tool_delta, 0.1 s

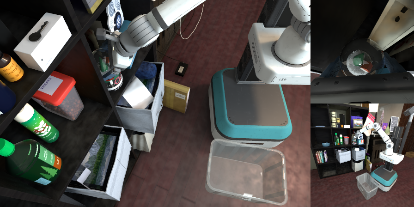R -206 578 494, -69 71 12, -11 -27 96, 99. Camera 1438, -4 87 49, 100 5 0

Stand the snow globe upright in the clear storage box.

R486486476501499499484
